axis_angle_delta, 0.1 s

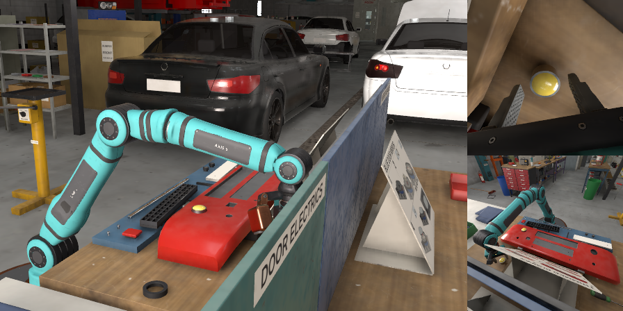R 942 21 22, 0 0 -100, 76 -65 0, 66. Camera 1330 -1112 619, -43 86 -28, 89 45 2

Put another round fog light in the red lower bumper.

position: 0.0 0.0 -0.7
